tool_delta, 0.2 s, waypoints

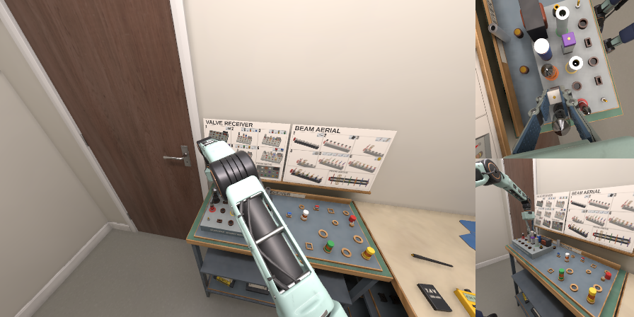R -65 596 581, 24 97 -4, -18 0 -98, 24. Base. Camera 714, 0 55 84, 100 0 0

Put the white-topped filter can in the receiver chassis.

R499500506500500500490 B500500500
